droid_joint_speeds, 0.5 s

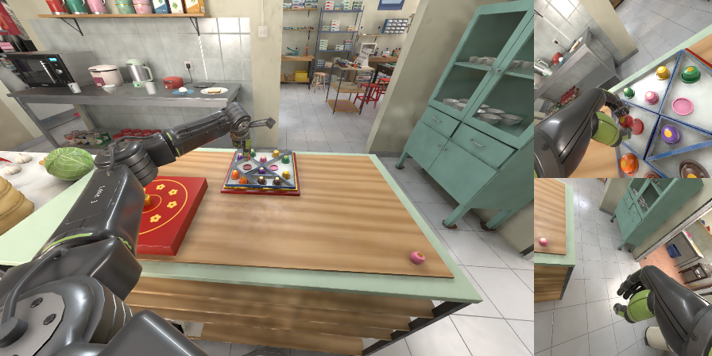R joints 103 105 -59 126 -88 96 -146, 289 -446 229, 0 0 -100, 97 -25 0, 15, tips 15 32 125, 21 62 125, 4 62 125, -12 62 122, -27 64 109. L joints 88 52 -81 76 56 -76 57, 623 400 87, 0 1 -100, -86 -52 0, 23, tips 15 -29 124, 24 -67 125, 6 -66 125, -10 -42 59, -21 -41 53. Torso joints 314. Base. Head 27 39. Camera 97 39 475, 70 36 -62, 46 -89 0

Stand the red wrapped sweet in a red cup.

[0.00, 0.00, 0.00, 0.00, 0.00, 0.00, 0.00, 0.85, 0.000, 0.000, 0.000, 0.000, 0.000, 0.000, 0.000, 0.000, 0.000, 0.000, 0.000, 0.000, 0.000, 0.000, 0.000, -0.12, 0.01, -0.02, 0.03, -0.07, 0.09, 0.07, 0.92, 0.000, -0.005, 0.000, 0.000, 0.000, 0.000, 0.000, 0.002, 0.001, 0.002, 0.000, -0.001, 0.000, 0.000, 0.000, 0.000, 0.000, 0.000, 0.000, 0.00, 0.00]
